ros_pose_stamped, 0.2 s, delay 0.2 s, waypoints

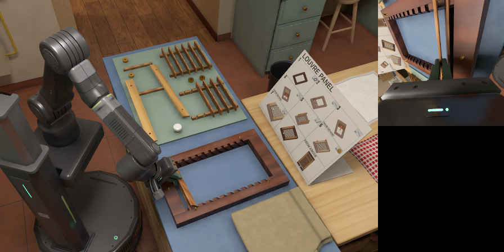R -71 -536 946, 45 -46 -77, -47 60 -64, 5. Base. Camera -695 -747 2001, 62 17 -76, 27 -96 0
pose: {position: {x: -0.0707, y: -0.5360, z: 0.9460}, orientation: {x: -0.317, y: 0.884, z: -0.312, w: 0.141}}
gripper: {position: 0.0048}
base: {forward: 0.0000, left: 0.0000, turn_left: 0.000}

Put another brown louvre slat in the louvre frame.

pose: {position: {x: -0.0691, y: -0.5418, z: 0.9380}, orientation: {x: -0.316, y: 0.885, z: -0.309, w: 0.144}}
gripper: {position: 0.0004}
base: {forward: 0.0006, left: 0.0003, turn_left: 0.000}
